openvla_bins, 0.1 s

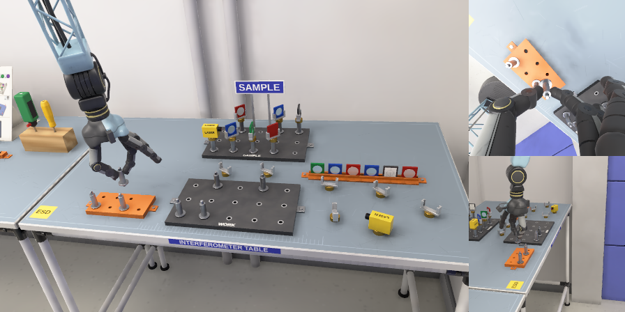R -326 40 1182, 16 82 55, 82 -42 39, 10, tips 0 -18 175, 30 105 170, 0 15 178, -30 105 171. Base. Camera 737, -10 -85 -52

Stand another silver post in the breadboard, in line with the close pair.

146 128 120 127 126 127 0 128 128 128 128 127 128 128 128 128 128 128 128 128 128 128
